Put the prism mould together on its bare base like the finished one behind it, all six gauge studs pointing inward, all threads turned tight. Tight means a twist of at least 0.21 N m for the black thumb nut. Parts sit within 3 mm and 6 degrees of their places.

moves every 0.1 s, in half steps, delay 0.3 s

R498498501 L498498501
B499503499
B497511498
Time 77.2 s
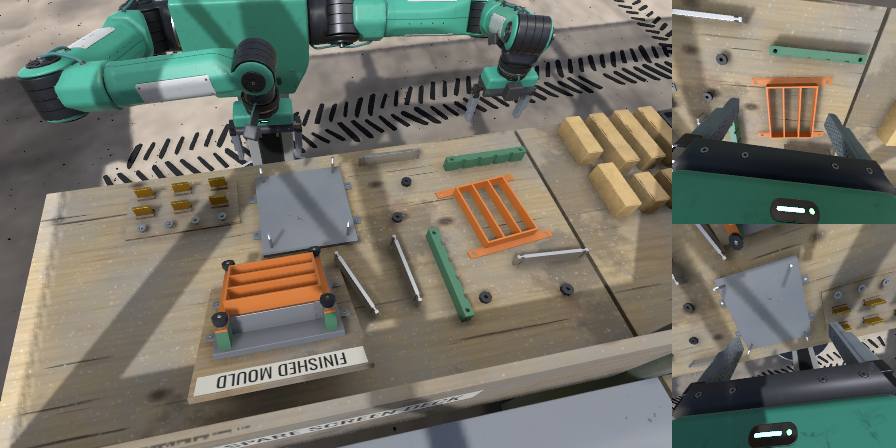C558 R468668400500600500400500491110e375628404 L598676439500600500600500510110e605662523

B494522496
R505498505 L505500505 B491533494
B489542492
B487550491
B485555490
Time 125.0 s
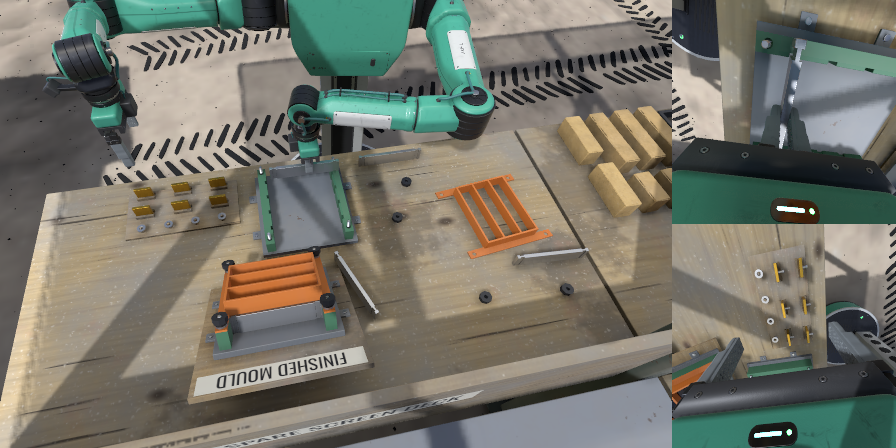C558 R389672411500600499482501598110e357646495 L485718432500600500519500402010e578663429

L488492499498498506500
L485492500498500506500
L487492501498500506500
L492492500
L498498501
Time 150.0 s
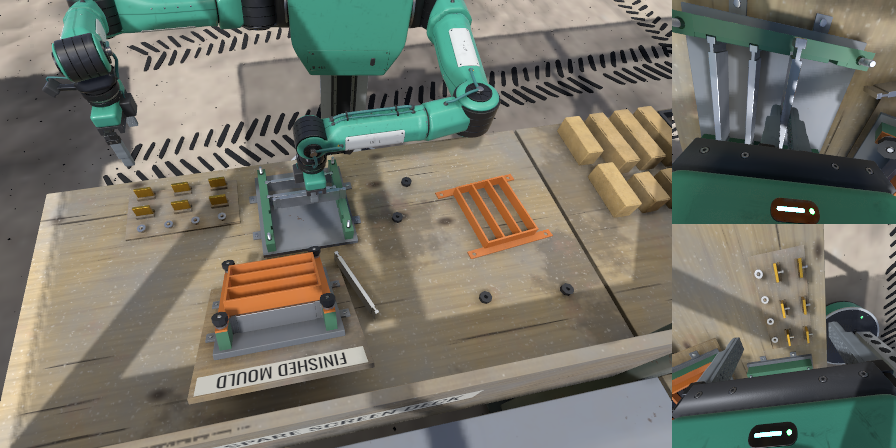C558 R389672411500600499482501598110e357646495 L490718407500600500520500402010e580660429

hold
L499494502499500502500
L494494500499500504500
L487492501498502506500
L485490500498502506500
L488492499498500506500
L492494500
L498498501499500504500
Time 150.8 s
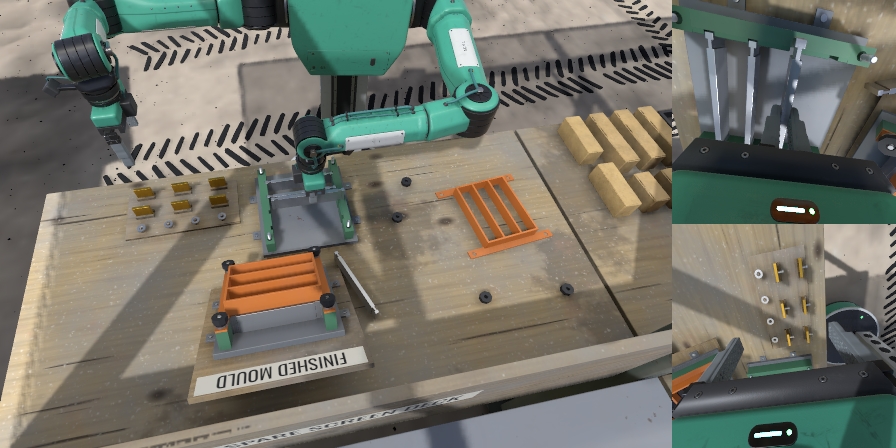C558 R389672411500600499482501598110e357646495 L488717407498600500519500402010e580661429

L501504502
L503508503
L503508503500500500500
L503504503
L505502504
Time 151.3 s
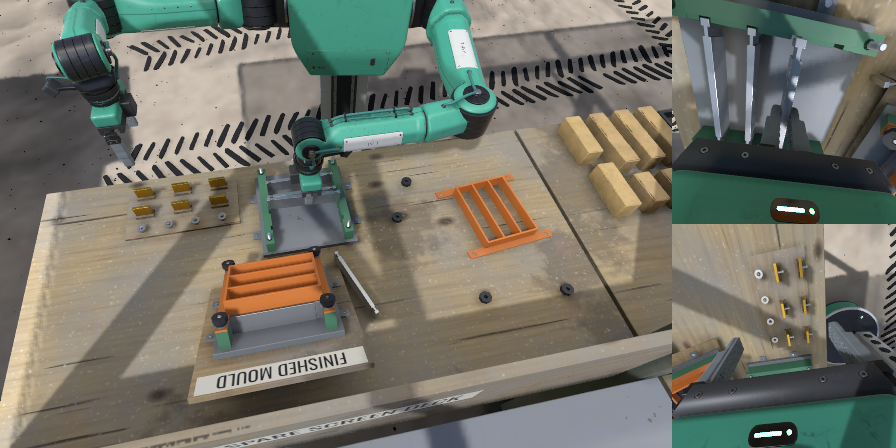C558 R389672411500600499482501598110e357646495 L486718406495600499519500402010e579662429

L503502503501500498500
L501504502500500494500
L501508502500500494500e482496499
L499512502e484504499
L499516502500500500500e487512501
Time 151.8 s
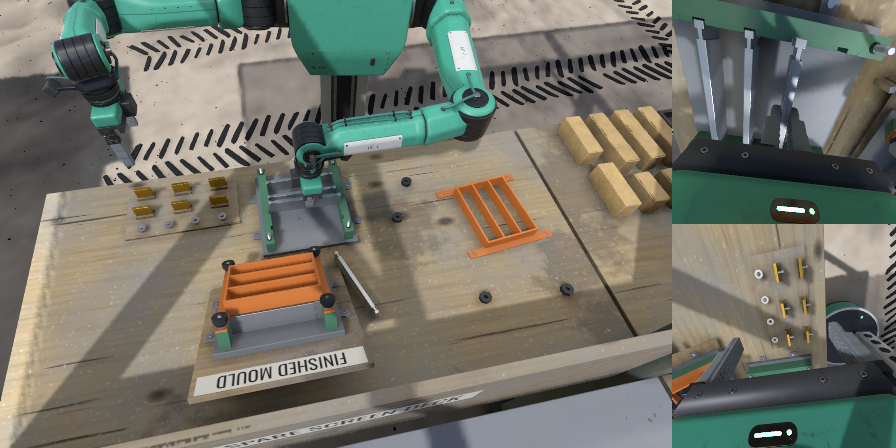C558 R389672411500600499482501598110e357646495 L486722406496600499519500402010e579664429

L501518502500500500500e489514501
L503518503e494512500
L501512502e494510500
L501504502e494508500
L501498502e494504500
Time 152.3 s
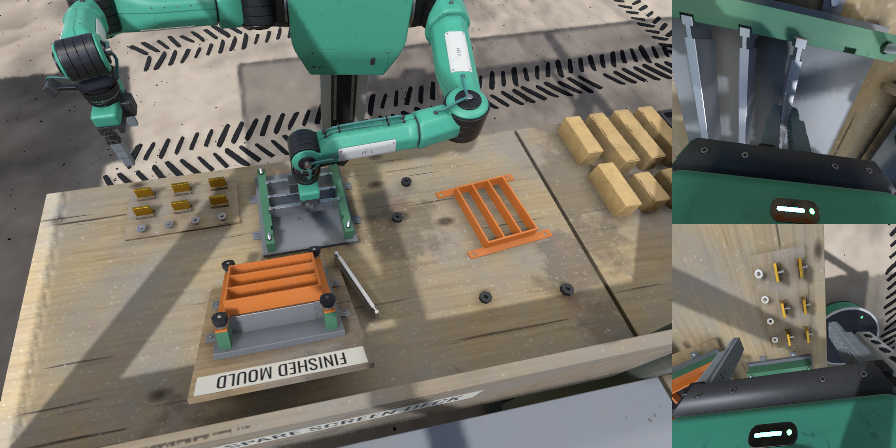C558 R389672411500600499482501598110e357645495 L486727406500600500519500402010e576666429

L503496503e498498499
hold
hold
hold
L501498502500500500510
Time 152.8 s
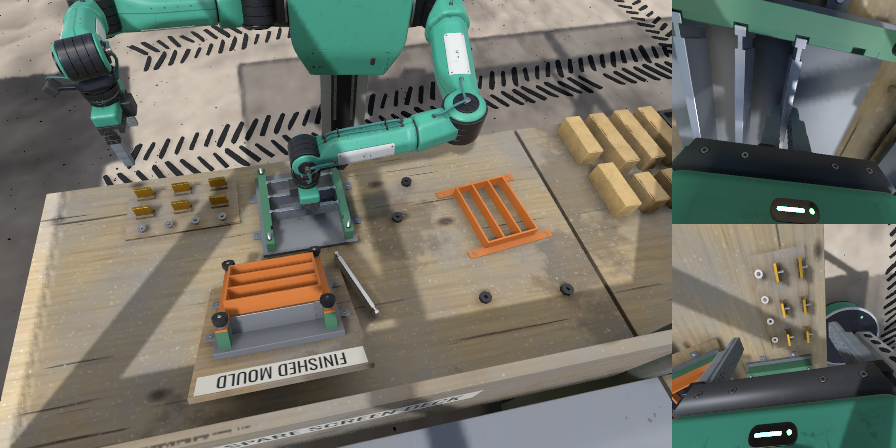C558 R389672411500600499482501598110e357646495 L486730406500600500519500402010e576667429

L501498502500500500509
hold
hold
hold
hold
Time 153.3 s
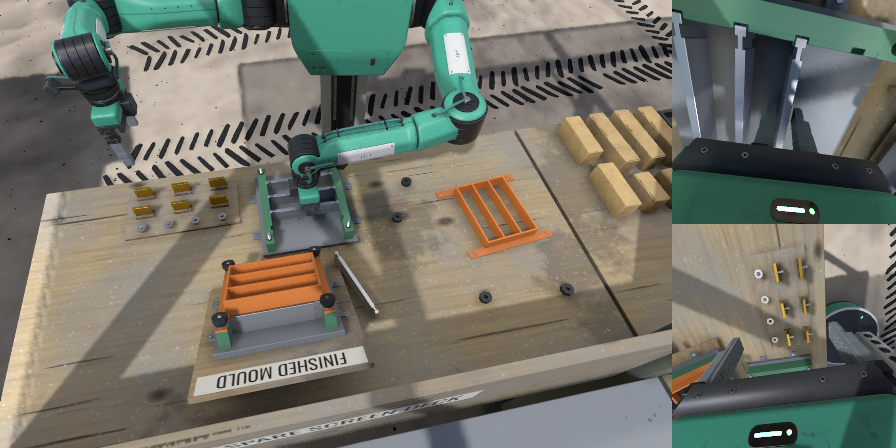C558 R389672411500600499482501598110e357646495 L486730406500600500519500402019e575667429

hold
L501490502
L502478501
L505460497500502500500
L511450491498508499525
L521446471498518501500
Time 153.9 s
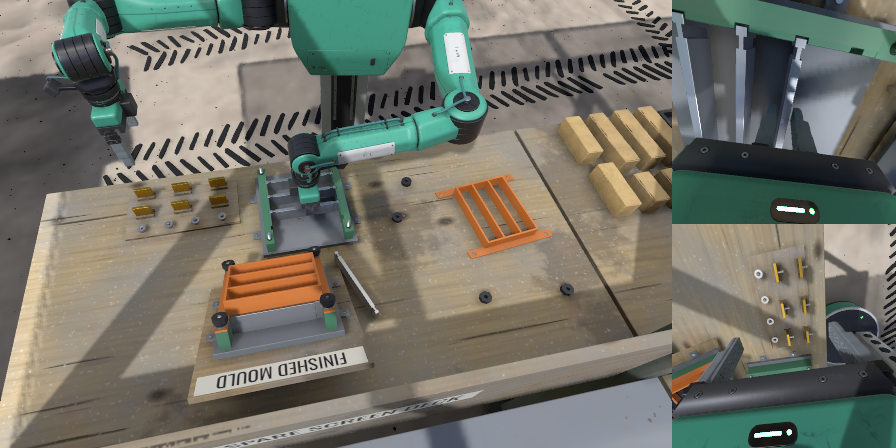C558 R389672411500600499482501598110e357646495 L486729406500600500519500402019e576666429

L533448449498528501500
L545450430496536501500
Re501502496 L552454421494542500500e521470500
L553456417494546500500e516472501
L553458415494548500500e518480503
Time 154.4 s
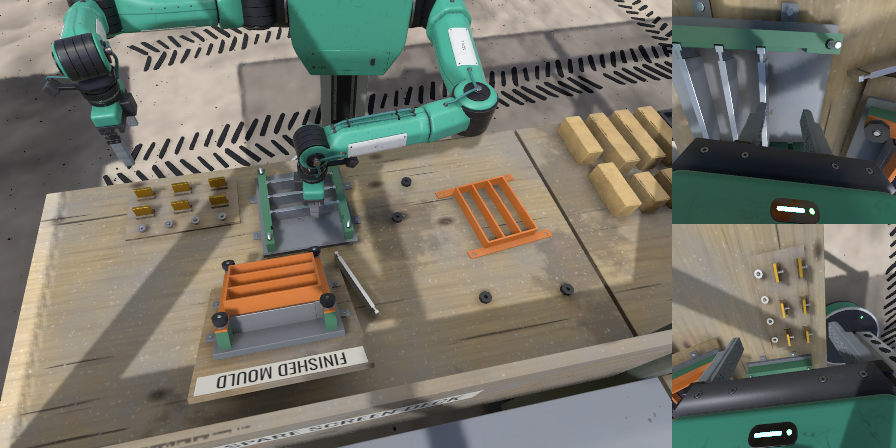C558 R389672411500600499482501598110e357646495 L491716397499600498502498400044e579660429

L555464416493548502500e514488502
Re501498498 L554468412493548502500e506490502
L554474412493550502500e501494502
L556476412493550504500
L556486412493550504500
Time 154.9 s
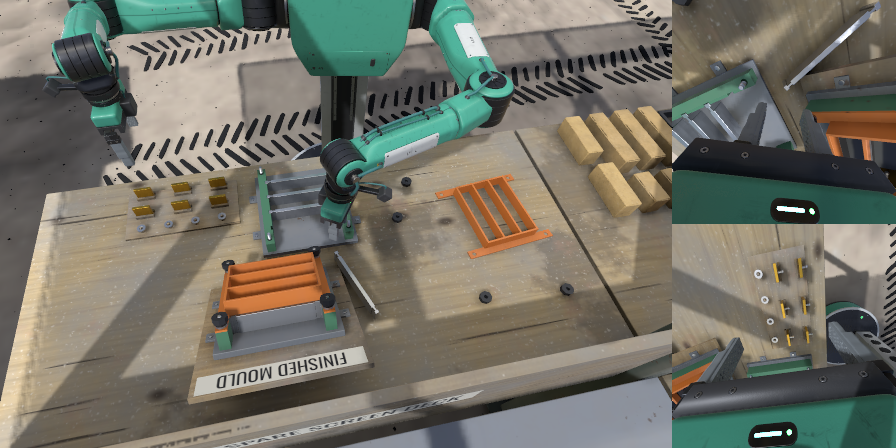C558 R389672411500600499482501598110e357647495 L506705373496600493459492409044e585654429

L554492413495548505500
L546508428495542503500
L534522445495534503500
L522540467498520501500
L510554488498508501500
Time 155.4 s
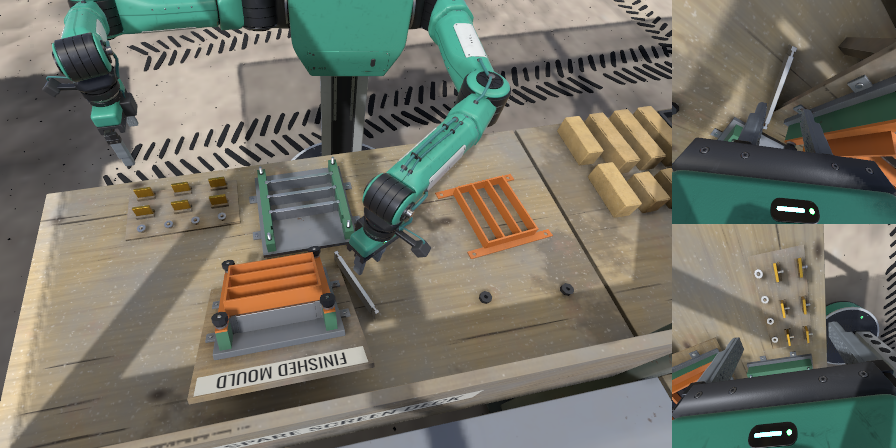C558 R389672411500600499482501598110e357647495 L522701349489599492423486438044e583653429

L502560501e492526500
L503556503e490526499
L501540502e484522499
L501526504
L501510504
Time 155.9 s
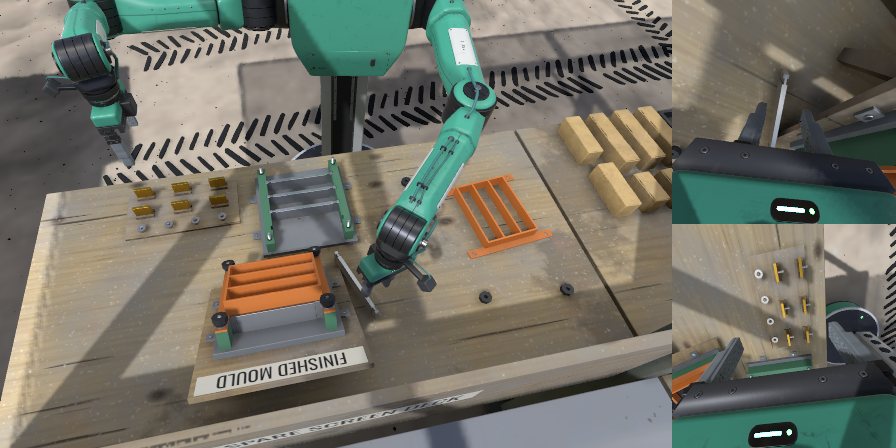C558 R389672411500600499482501598110e357646495 L526715342486599492416484449044e577659429

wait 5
L501498504
hold
hold
L499502510500500500477
L493506517
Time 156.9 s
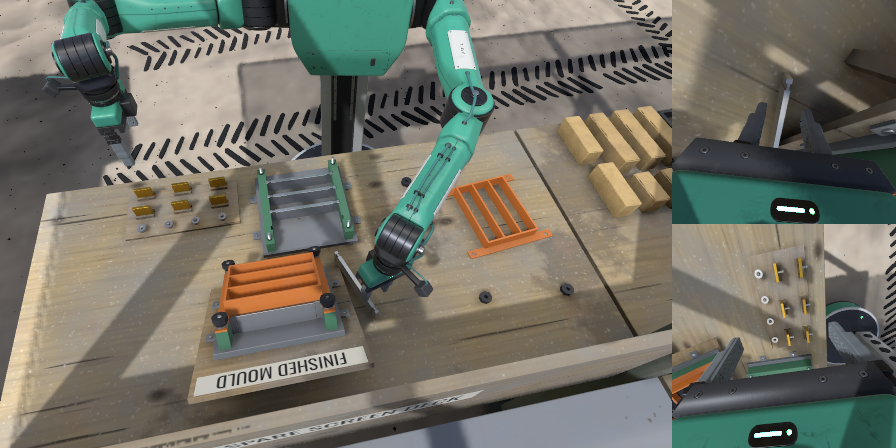C558 R389672411500600499482501598110e357646495 L525720342486599491416484449044e577663429

L487512523
L483516530
L482520532500502500500
L484522529
L488526520
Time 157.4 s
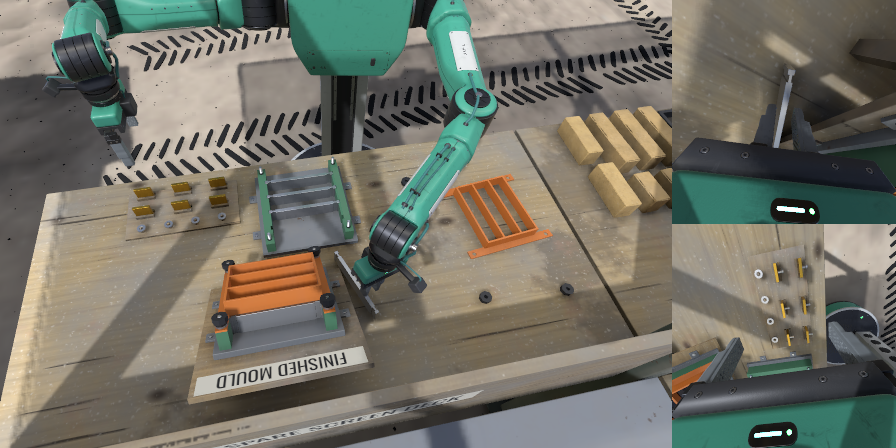C558 R389672411500600499482501598110e357646495 L523723346487599492416484449021e579664429

L493526509
L495526503
L498526499
L500520500
L499512502
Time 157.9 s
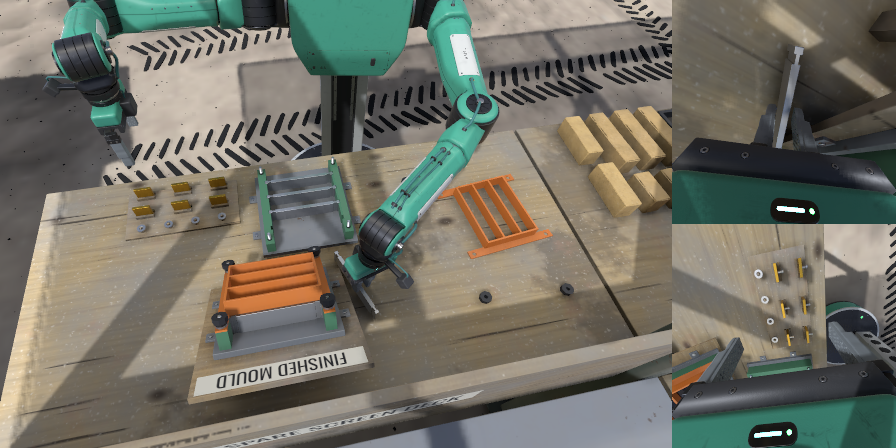C558 R389672411500600499482501598110e357646495 L519730350487599492415484449021e582668430

L501504502
hold
L503498503500500500479
hold
hold
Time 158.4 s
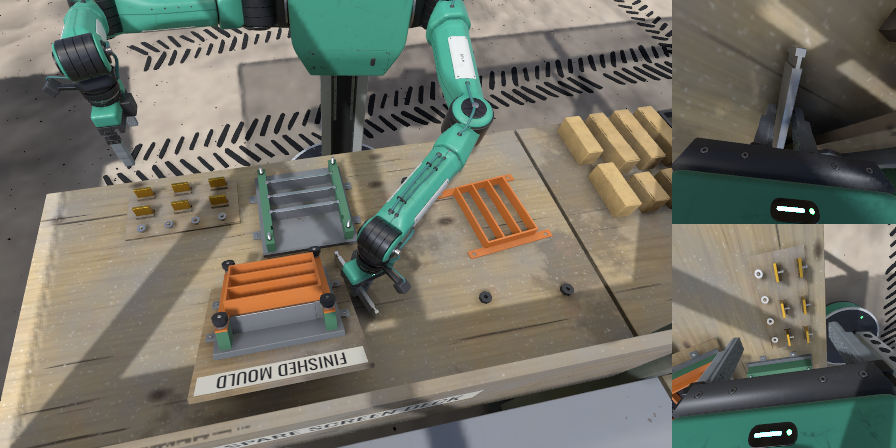C558 R389672411500600499482501598110e357646495 L518734350487599492415484449021e580671430

hold
L501496502
hold
hold
hold
hold
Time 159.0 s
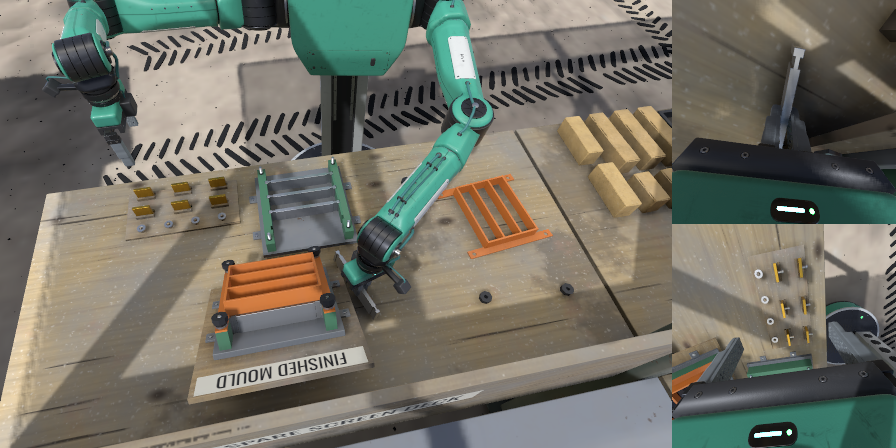C558 R389672411500600499482501598110e357646495 L518734350487599492415485449010e580671430

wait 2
L501478502
L501456502
L501424502
L501398504e497446495
L503386505
L503388505
L501392502
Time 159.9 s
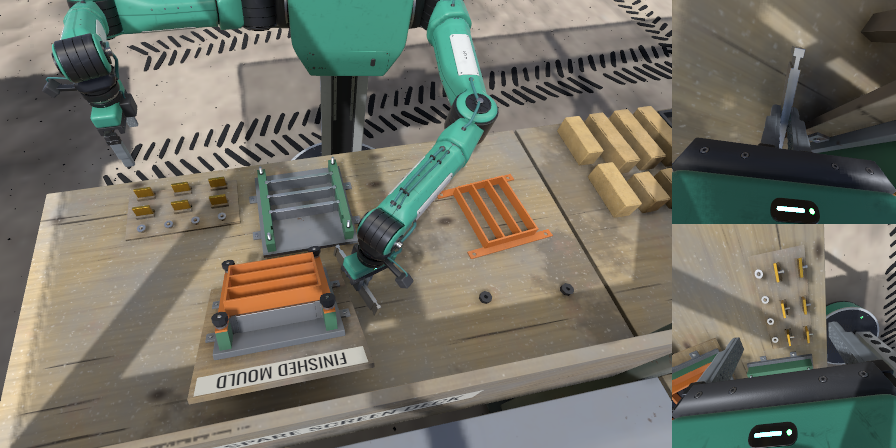C558 R389672411500600499482501598110e357646495 L518724350487599492415485449010e581667430

L501394502
L501394504e482446505
L503394505e476444505
L503392505500498500500e471448508
L499404512500494500500e473454507
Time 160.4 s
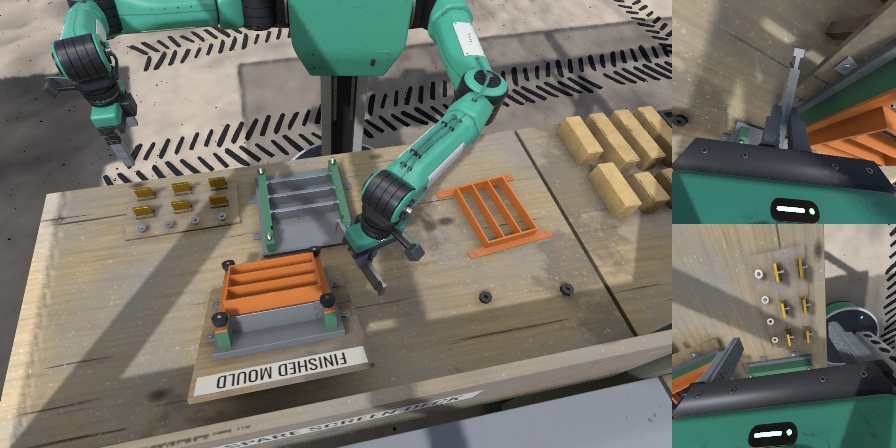C558 R389672411500600499482501598110e357646495 L518695350487599492415484449010e581652429

L487440532501478498500e494472507
L476478555503460497500e510488503
L471504566505452497500e516498502
L470510570505448497500e510502501
L469516572507448498500e502506499
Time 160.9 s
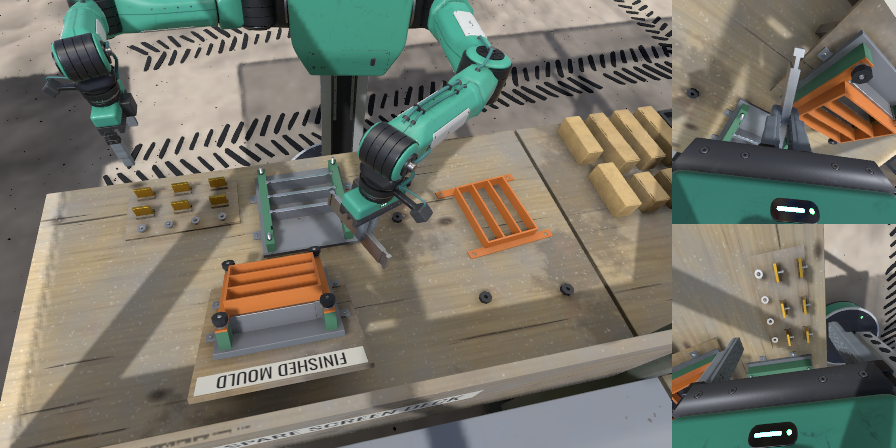C558 R389672411500600499482501598110e357646495 L515674354489599491422486439010e578639431

L469520572507448498500e500504500
L467526572507448498500e492510498
L467530572508448500500e492512498
L467534572508448500500
L468538570506450500500
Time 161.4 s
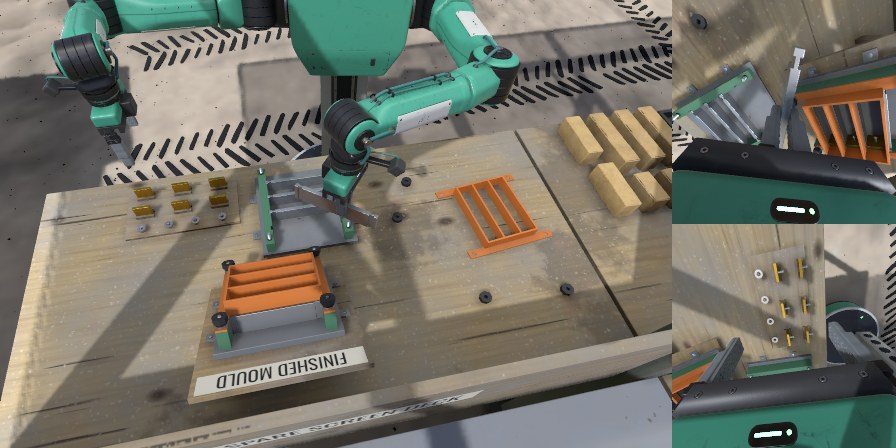C558 R389672411500600499482501598110e357646495 L506679373497600492461491408010e583639431

L469544566506452502500
L473548557506458502500
L482562541506470502500
L491574524504484501500e495540496
L499580510e499540498
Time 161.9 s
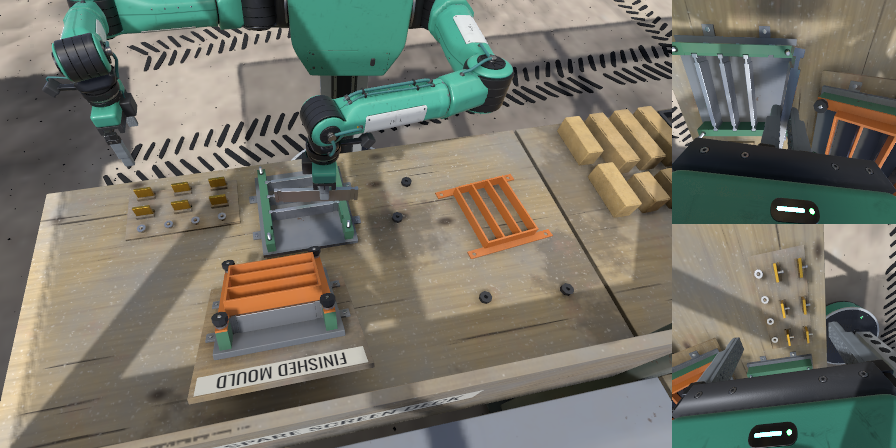C558 R389672411500600499482501598110e357646495 L496692391500600498508498400010e581644430

L501576504e499546498
L503556503e496538501
L503532503e496520499
L501510502e496508499
Le496500499
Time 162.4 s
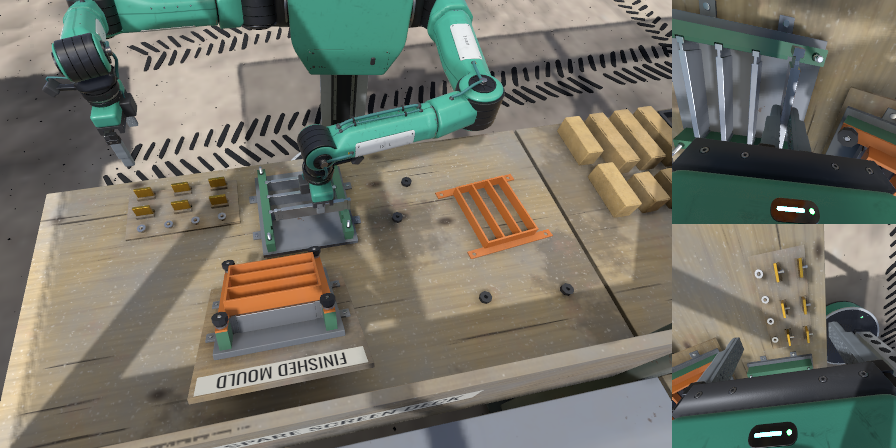C558 R389672411500600499482501598110e357646495 L494714395500600500519500402010e580655429

hold
hold
L499494502499500504500
L494494500
L487492501498498506500
L484490499498498508500
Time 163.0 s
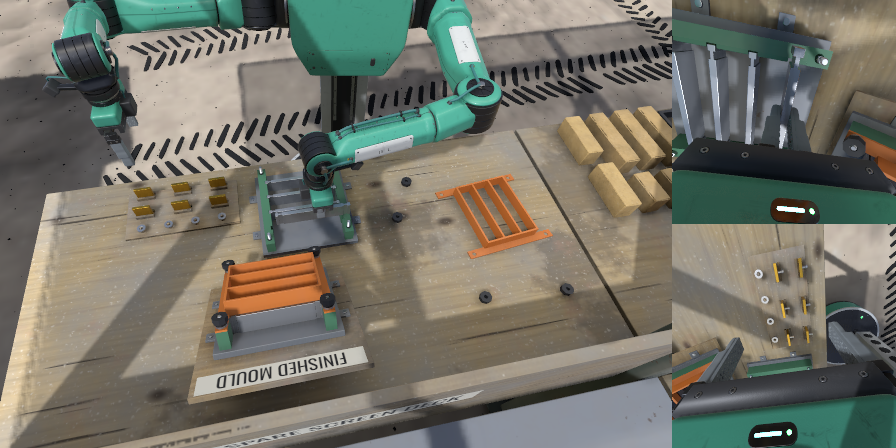C558 R389672411500600499482501598110e357646495 L494717395500600500519500402010e580657429

L487492501498500506500
L493494502
L498498501499500502500
L501504502
L503508503
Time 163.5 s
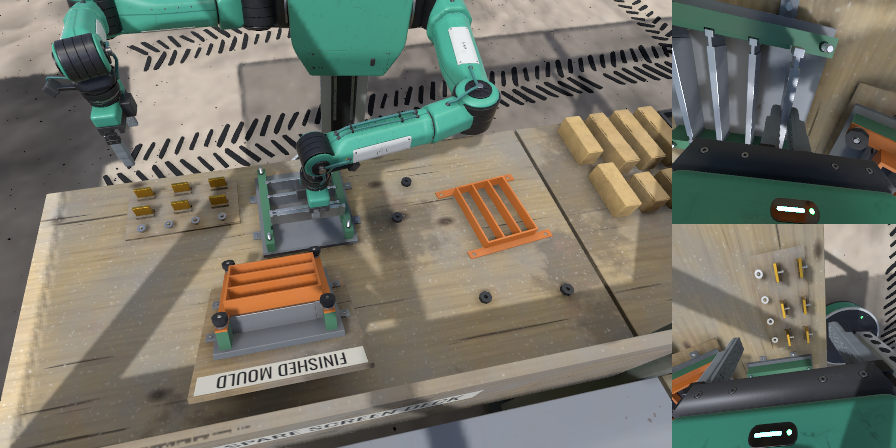C558 R389672411500600499482501598110e357646495 L490717394496600499520500402010e579658429

L504508501
L504504501
L505500504
L503500503501500498500
L501504502499500496500
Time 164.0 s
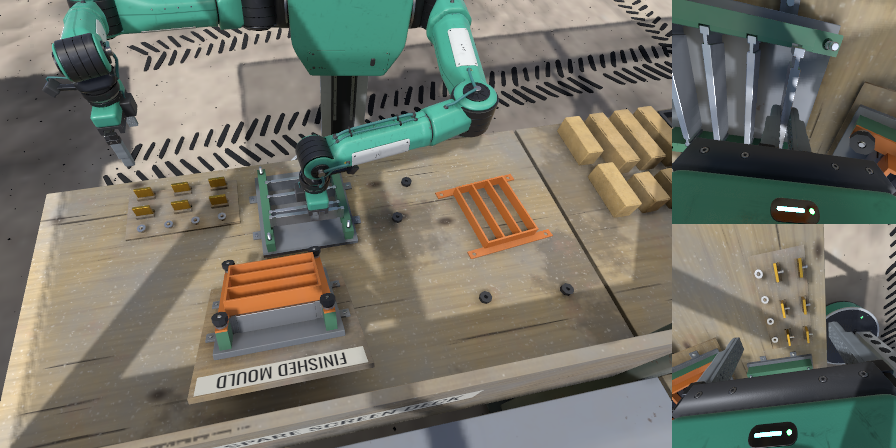C558 R389672411500600499482501598110e357646495 L490720394496600499520500402010e579660429

L499510502499500496500
L499514502501500496500
L501516502
L501518504
L501516502e494508500
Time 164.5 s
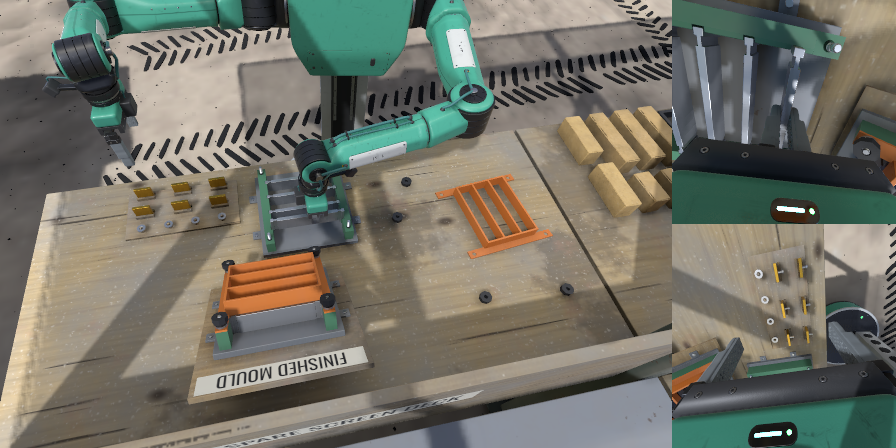C558 R389672411500600499482501598110e357646495 L490723394499600499520499402010e577661429

L501510502e494506500
L501504502e496508501
L501500502e496506501
L501496502e496498499
hold
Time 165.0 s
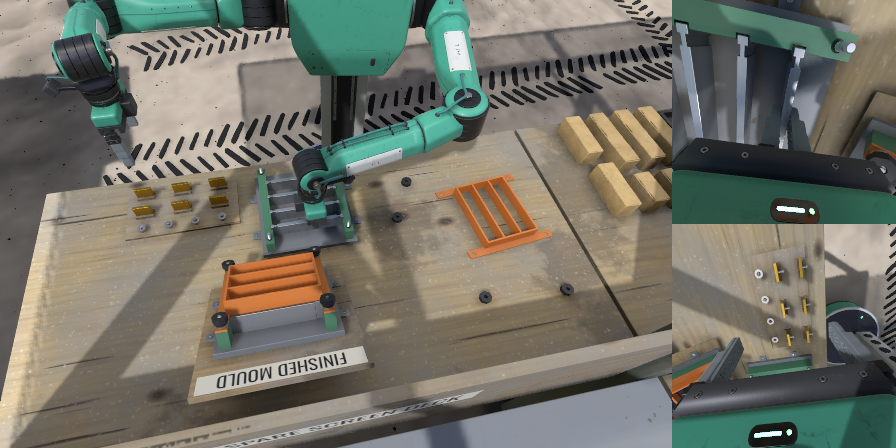C558 R389672411500600499482501598110e357646495 L490729394500600500520500402010e576664429

hold
hold
L503498503500500500510
L503498503500500500509
hold
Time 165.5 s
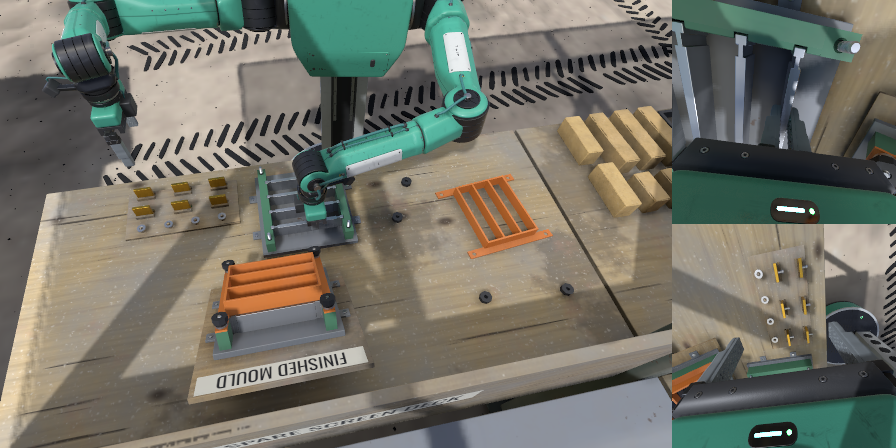C558 R389672411500600499482501598110e357647494 L490730394500600500520500402010e576664429

hold
hold
hold
hold
hold
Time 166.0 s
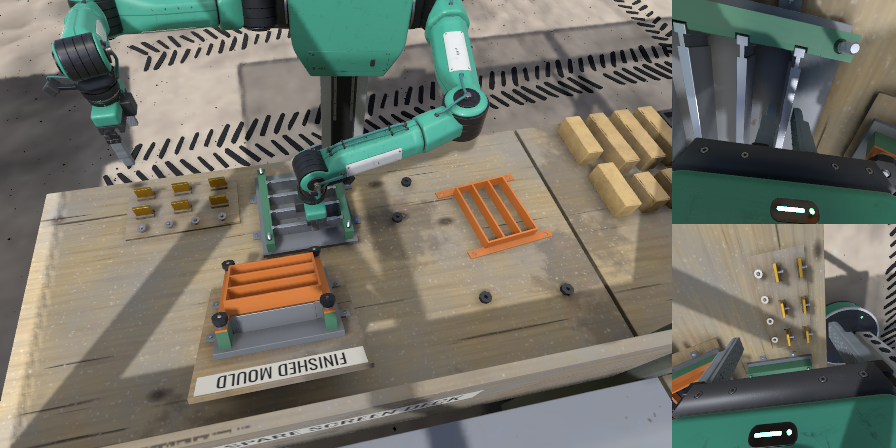C558 R389672412500600499482501598110e357647494 L490730394500600500520500402019e576664429

hold
hold
L502500501
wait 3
R505512504500500500460e501494498 L501490502
R510530503500500500460 L501482502
R516556502500500500460 L501468502
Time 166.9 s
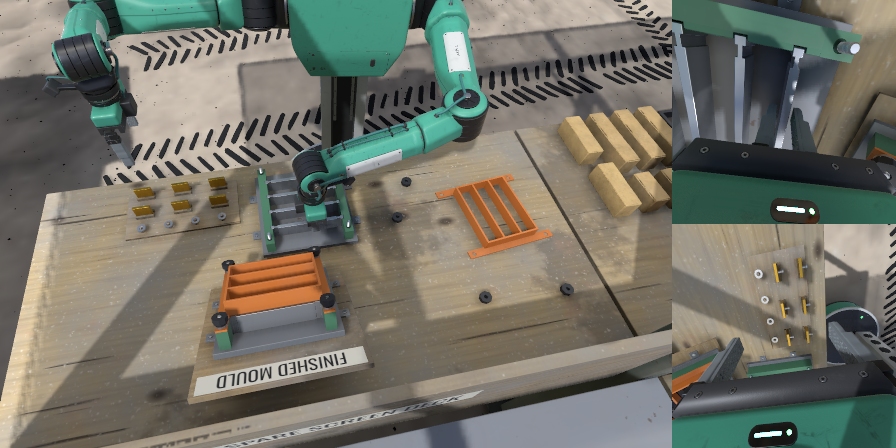C558 R389672411500600499482501598110e357647494 L490731394500600500520500402019e576665429

R520580502500500500464 L507458504500502500500
R522592502 L524448505500512500500
R522592502 L546446507500522500500
R524592503 L571458512499534502500
R524590503 L589476515500542500500
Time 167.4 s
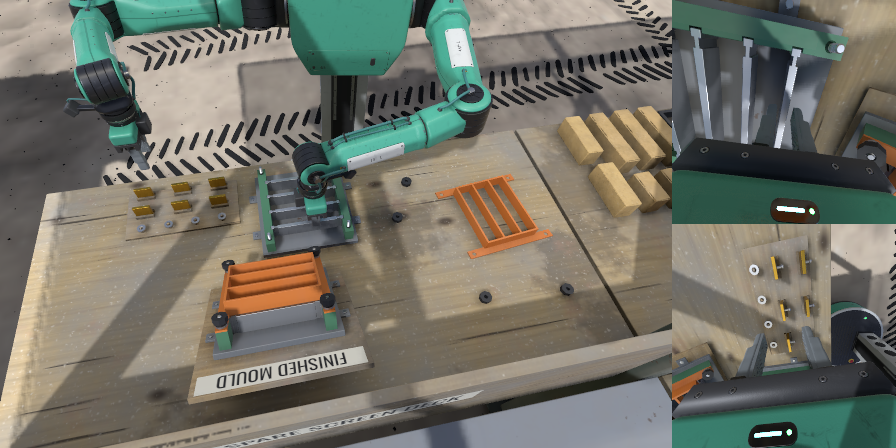C558 R393687411500600500482500598044e357649496 L491723395500600500518500402019e576661429

R524586503 L599488516500548500500e590494513
R520578502 L599494516500550500500e592490520
R514558502 L602494515502550499500
R508534502498500499500 L599494516502548499500
R505514504 L601494516500548500500
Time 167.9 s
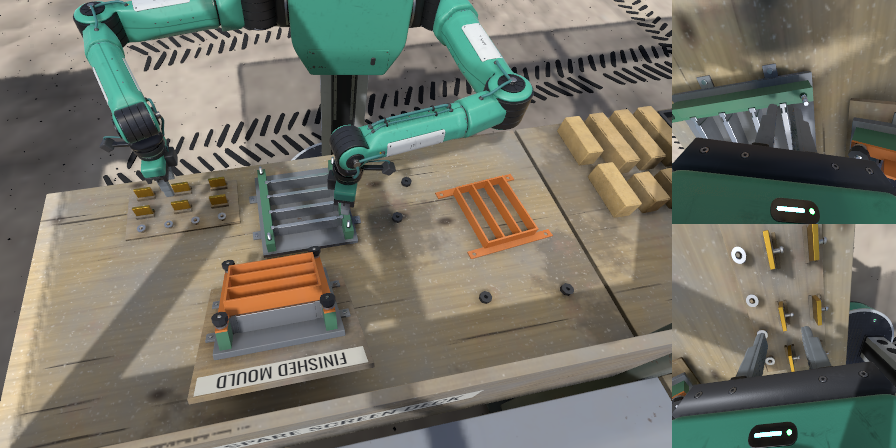C558 R399713411500600500482500598044e356655495 L513715398499600499480499402019e597657431

L599496516500548500500
L602494515500550500500e578498541
L599494516500550500500e578492547
L599494516501548498500
Re502494492 L598494515502548499500
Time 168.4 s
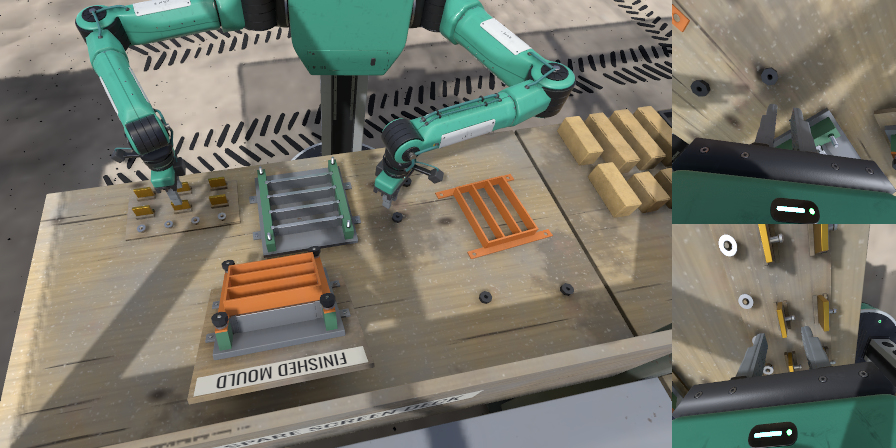C558 R400720412500600499482501598044e357657495 L541714402499600499437499422019e623656441

L594494514502548501500
L585498514500542500500
L564498510500530500500
L540496505500520500500
L518496503
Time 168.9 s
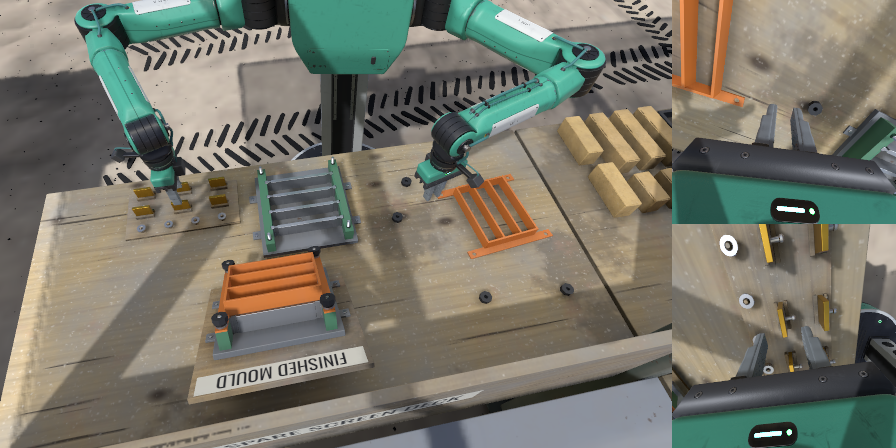C558 R400720411500600499482501598044e357656494 L567713406499600500409499458019e644654456

hold
L499498502
hold
hold
hold
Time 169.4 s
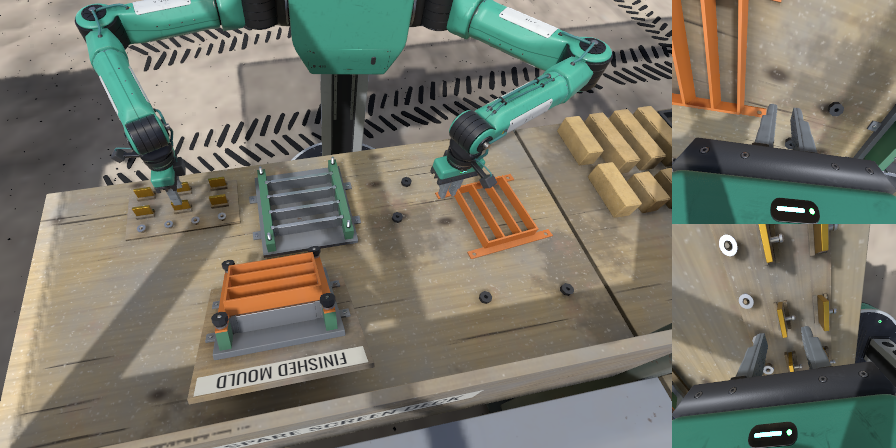C558 R400720411500600499482501598044e357657494 L575713407499600500405499470019e650655462

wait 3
R496512499500498500476
R490524497
R492530498500498500500 L499500502
R498530501
R501524502
R501516502
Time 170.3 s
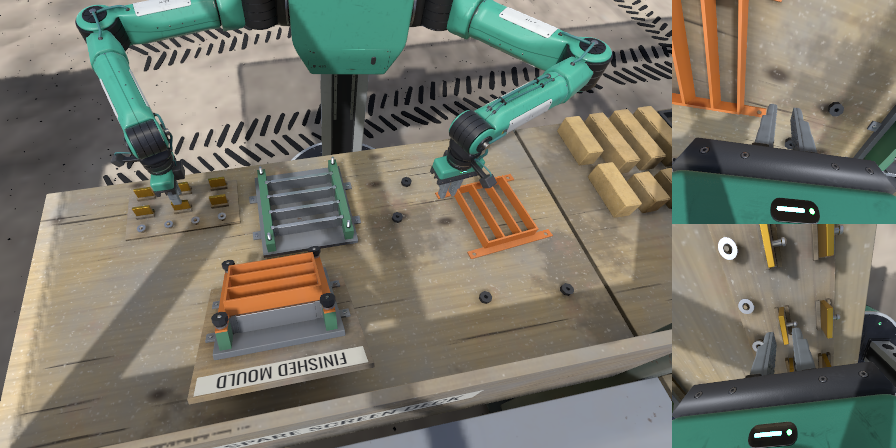C558 R399724411500600499481501598020e357657494 L575713407500600500405499470019e650655462

hold
hold
R502498501499500502480
hold
R501498502
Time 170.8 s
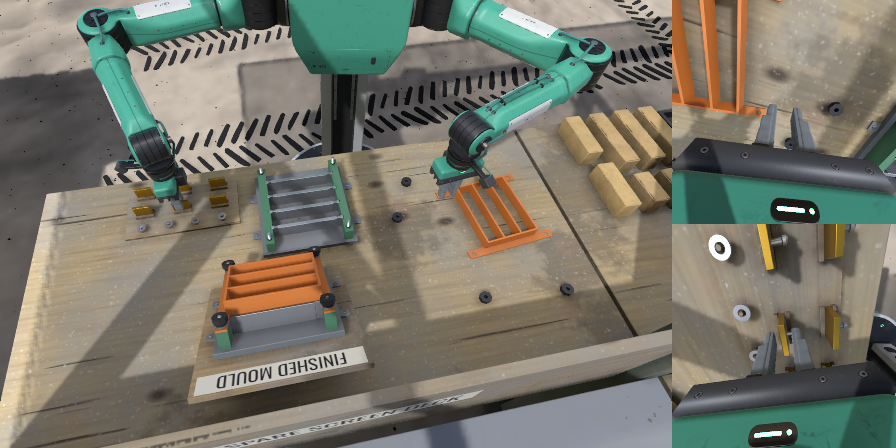C558 R399729411500600499481501598020e357659494 L575713407500600500405499470019e650655462

hold
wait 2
R501486502
R501472502
R502452501
R508438502500504500500
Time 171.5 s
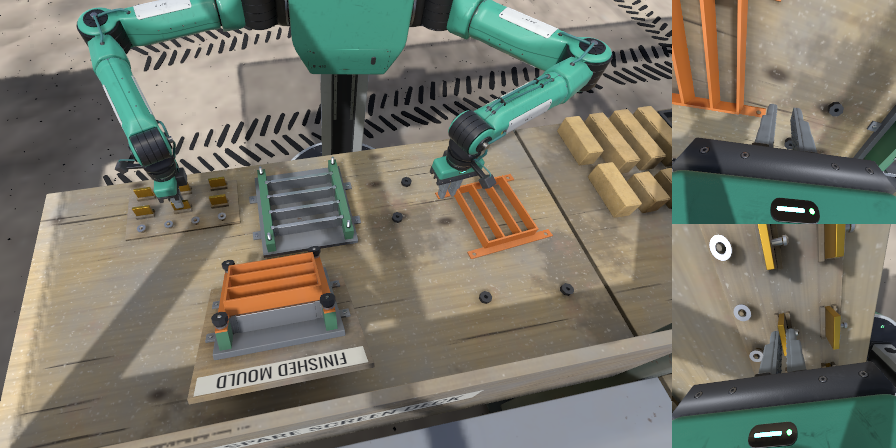C558 R399729411500600499481501598007e357659494 L575713407500600500405499470019e650655462

R538446511500526500500
R572464518500550500500e509488477 L501498502e496502499
R595480525500566500500e514492466
R603488525500572500500e518492457
R607492526501576498500
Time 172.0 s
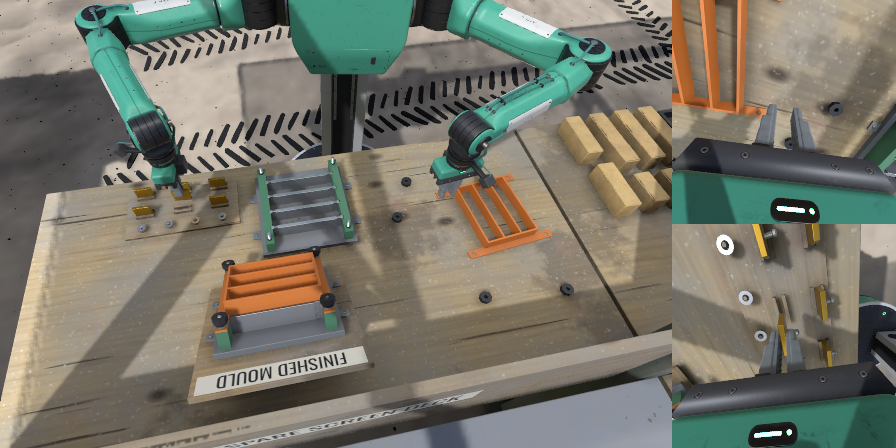C558 R404717412500600499495501600007e357657494 L575713407500600500405500470019e650655462

R607492526499576498500
R604494528500576500500
R606494528500578500500
R605496526501576498500e539494436
R602498527501574498500e549492431
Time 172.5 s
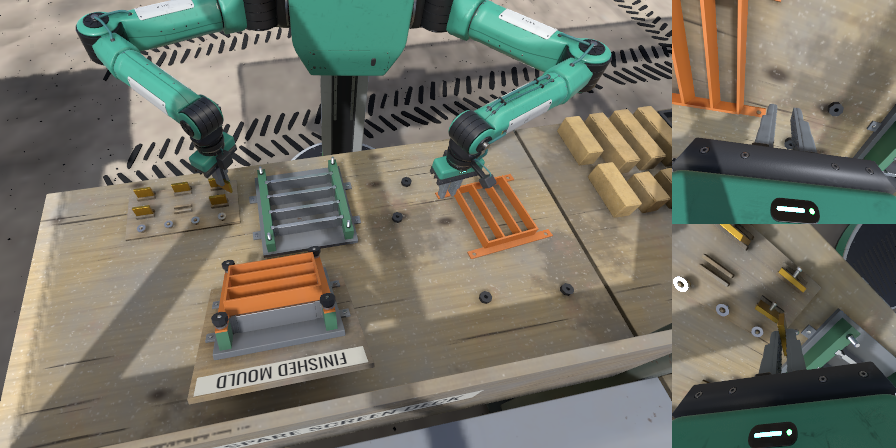C558 R430715418500600499554501584007e362655483 L575713407500600500405499470019e650656462

R587498523500564500500e544496440
R567502519498550499500e538502453
R536502512500528500500e520506474
Re509496490
Le497498497
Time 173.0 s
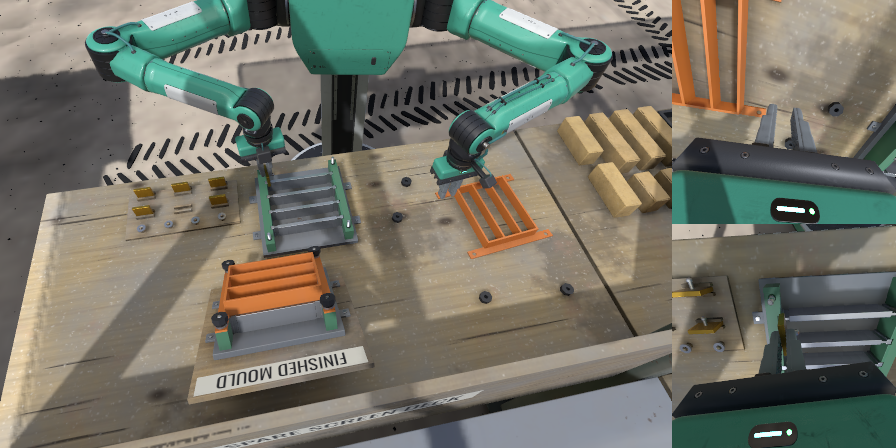C558 R459715426500600499596500526007e373653465 L575713407500600500405499470019e650655462

hold
R500496500
hold
hold
R499498498502500501500
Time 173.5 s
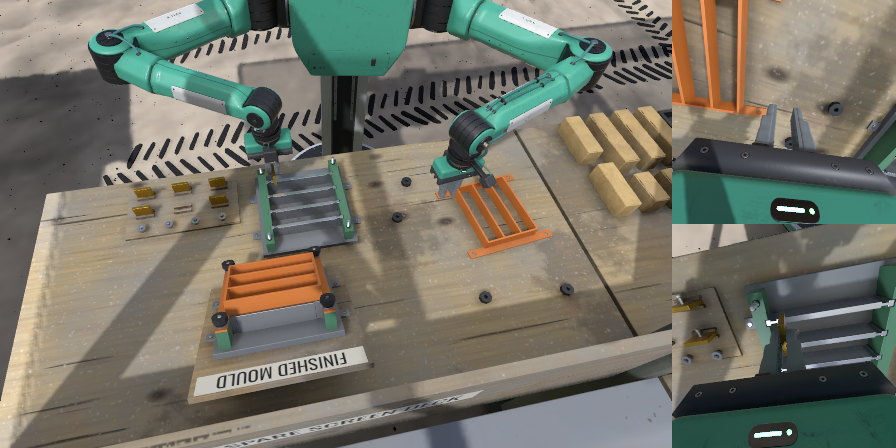C558 R462715427500600499598500519007e376652462 L575713407500600500405499470019e650655462

R496498493506500500500
R493498488510502501500
R492498483512502501500
R493498481513500504500
R493496481513500504500
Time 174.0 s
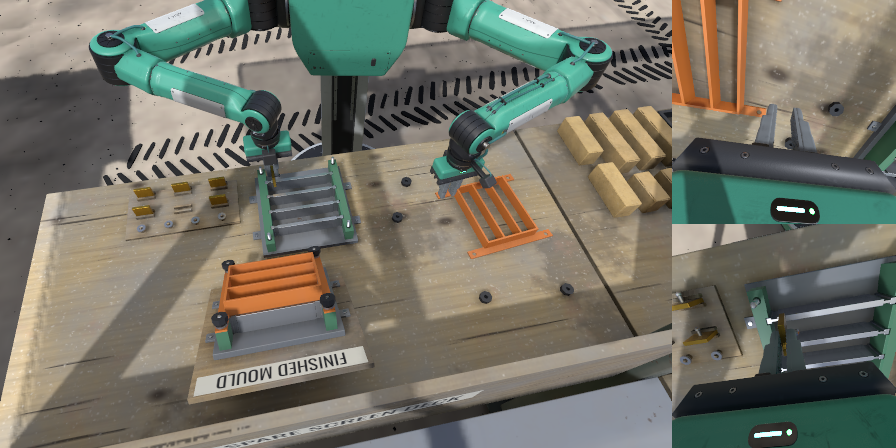C558 R462715425500600502598500518007e377653462 L575713407499600500405499470019e650655462

R496496486510500501500
R496498493508500500500
R497504497
R499510502
R499512502
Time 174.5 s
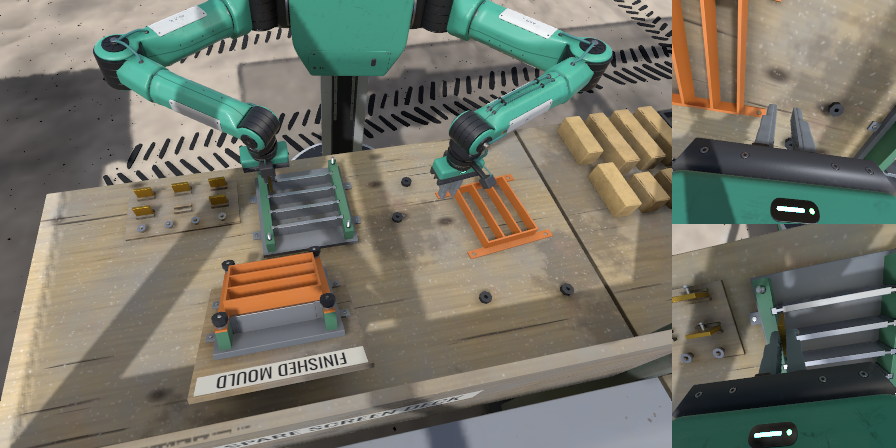C558 R460715420498599515598499518007e380653458 L575713407500600500405499470019e650655462

R499510502
R500508500
R501506498498500499500
R499506502486500498500
R498508506474500497500
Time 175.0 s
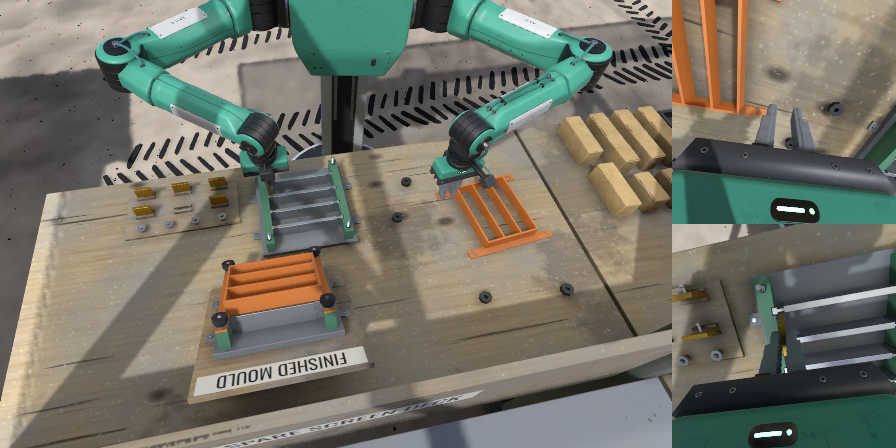C558 R460718420498599516598499518007e380654458 L575713407500600500405499470019e650655462

R498514506476500495500
R500520506487500496500
R501520504492500498500
R501516504
R499510502
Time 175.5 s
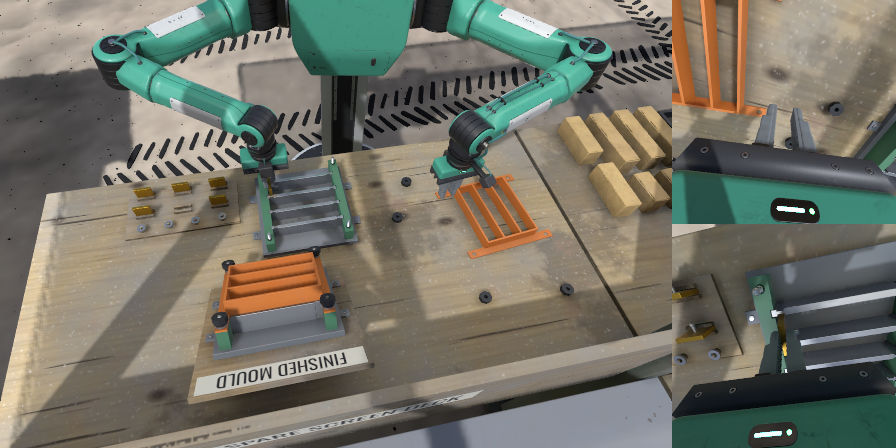C558 R459721421500600501598500518007e377656461 L575713407500600499405499470019e650655462

R499506502
R499502502
hold
hold
R501500502500500500510
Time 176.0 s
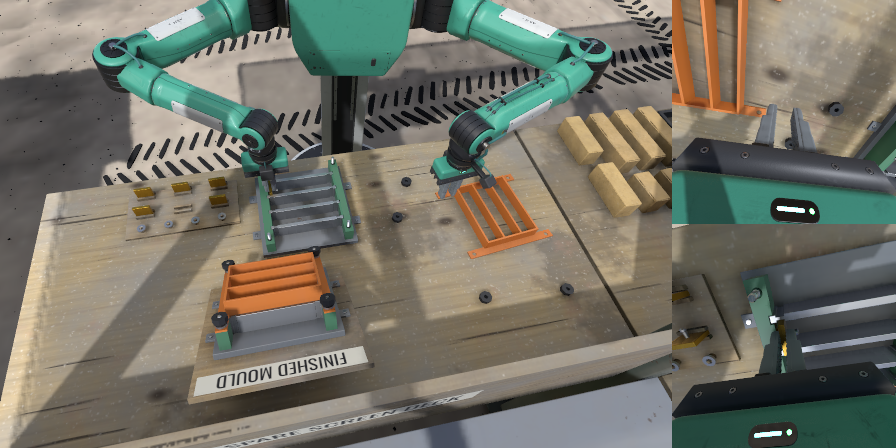C558 R460725421501600499598499518007e376658462 L575713407499600500405499470019e650655462

R501500502500500500509
hold
hold
R499500502
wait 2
R499490502
R499480502
R498466501500496500500
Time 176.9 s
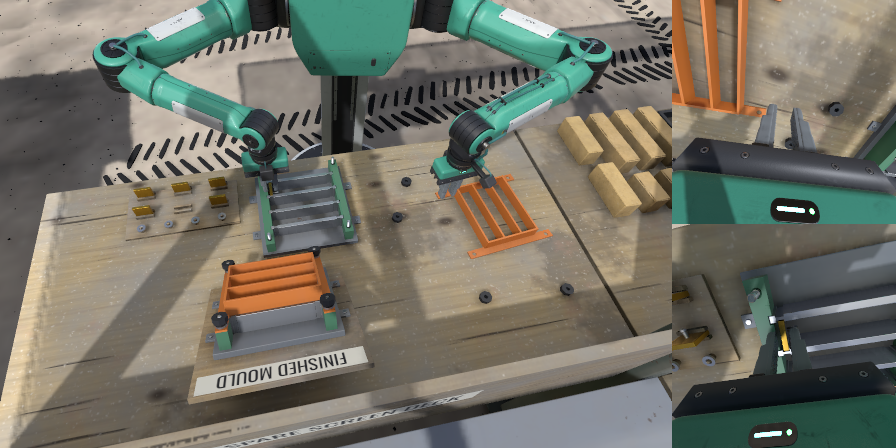C558 R460725421501600499598499518016e376658462 L575713407499600500405499470019e650655462

R491460502500488500528
R477468500500470500500
R461484497500450500500
R450496494500434500500e477496529
R442502492500424500500e474498534
